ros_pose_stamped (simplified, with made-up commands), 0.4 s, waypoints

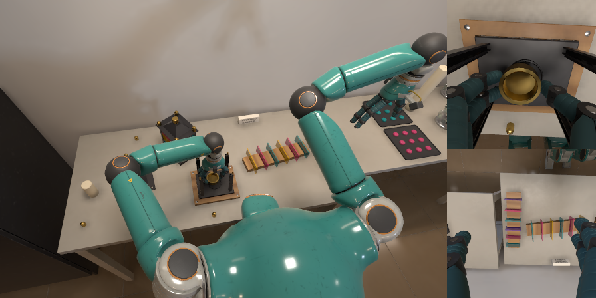R 298 -438 407, 0 0 -100, 0 100 0, 126, tips 0 -75 146, 12 74 147, -12 74 147. L 413 66 64, 0 1 -100, -9 -100 -1, 45, tips 0 31 146, 12 -31 147, -12 -31 147. Base. Camera -82 189 953, 57 -19 -80, -27 -96 3
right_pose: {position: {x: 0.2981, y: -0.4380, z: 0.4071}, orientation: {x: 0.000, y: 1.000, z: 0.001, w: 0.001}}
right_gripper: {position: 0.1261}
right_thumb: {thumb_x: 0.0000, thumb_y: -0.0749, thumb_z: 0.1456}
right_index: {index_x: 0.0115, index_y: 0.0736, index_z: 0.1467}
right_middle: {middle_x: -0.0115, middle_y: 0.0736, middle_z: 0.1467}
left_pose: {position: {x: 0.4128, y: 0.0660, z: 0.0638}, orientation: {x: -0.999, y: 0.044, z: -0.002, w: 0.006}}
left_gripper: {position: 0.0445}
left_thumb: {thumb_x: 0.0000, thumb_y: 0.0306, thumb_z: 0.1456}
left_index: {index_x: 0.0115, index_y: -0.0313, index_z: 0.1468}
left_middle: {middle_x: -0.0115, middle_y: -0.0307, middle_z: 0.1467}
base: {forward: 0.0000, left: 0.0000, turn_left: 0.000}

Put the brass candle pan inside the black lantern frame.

right_pose: {position: {x: 0.2982, y: -0.4380, z: 0.4069}, orientation: {x: 0.000, y: 1.000, z: 0.001, w: 0.000}}
left_pose: {position: {x: 0.4100, y: 0.0629, z: 0.0554}, orientation: {x: -0.999, y: 0.043, z: -0.002, w: 0.006}}
left_gripper: {position: 0.0293}
left_thumb: {thumb_x: 0.0000, thumb_y: 0.0220, thumb_z: 0.1436}
left_index: {index_x: 0.0115, index_y: -0.0241, index_z: 0.1456}
left_middle: {middle_x: -0.0115, middle_y: -0.0241, middle_z: 0.1456}
base: {forward: -0.0001, left: 0.0002, turn_left: 0.000}
